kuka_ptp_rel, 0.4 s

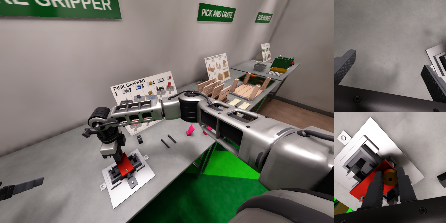R joints 77 5 -92 77 -102 84 -1, 446 37 82, 0 0 -100, 96 -28 0, 22. L joints -2 57 6 132 -122 79 14, 410 296 175, 55 -20 -81, -34 -94 0, 110. Torso joints 439. Base. Camera 118 -37 525, 71 -34 -61, -43 -90 0

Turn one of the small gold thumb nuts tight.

R: PTP_REL {A1 -2.82, A2 0.18, A3 3.91, A4 0.07, A5 -3.49, A6 2.83, A7 44.30}
R: GRIP(15.5)
L: PTP_REL {A1 -0.06, A2 -0.02, A3 0.03, A4 0.02, A5 -0.03, A6 -0.02, A7 -0.01}
